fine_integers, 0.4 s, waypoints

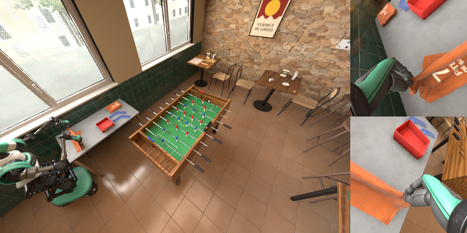R 504 -19 122, -24 -1 -97, 97 0 -24, 0, tips 16 39 126, 22 51 126, 8 52 126, -12 47 121, -27 49 109. L 495 390 120, -24 0 -97, -97 0 24, 0, tips 16 -39 124, 21 -53 126, 7 -51 125, -12 -47 121, -28 -49 109. Base. Camera 780 -1571 1436, 48 47 -74, 65 -76 -6
50357,-1922,12235,-20935,-20991,2584,0,1551,3890,12553,2234,5098,12591,848,5156,12622,-1214,4721,12140,-2734,4917,10927,49457,39014,11963,20906,-20901,-2574,0,1557,-3859,12441,2121,-5284,12636,710,-5103,12498,-1249,-4671,12148,-2783,-4881,10927,0,0,0

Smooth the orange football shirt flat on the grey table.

52787,-1810,8888,-20119,-20273,3761,0,2070,8389,9998,1825,2741,11407,457,3794,11879,-1213,4774,12139,-2795,5024,10918,51899,39119,8535,20253,-20131,-3809,0,2088,-7992,10006,1836,-2688,11284,503,-4006,11876,-1240,-4763,12156,-2776,-4953,10925,9,13,-1
